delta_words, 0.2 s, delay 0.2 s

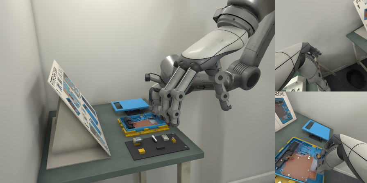R 46 364 911, -18 98 -5, -18 2 98, 7, tips 17 34 122, 18 68 123, 7 47 78, -11 44 71. L 101 158 406, 0 100 0, 92 0 39, 104, tips 9 10 133, 25 -112 135, 6 -113 135, -11 -113 131. Base. Camera 410, -1 29 96, 100 4 0

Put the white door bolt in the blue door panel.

R right 12 near 49 ccw 31 open 1t500500500i500500500m500500502r500500500 L right 0 tipaway 0 B500500500
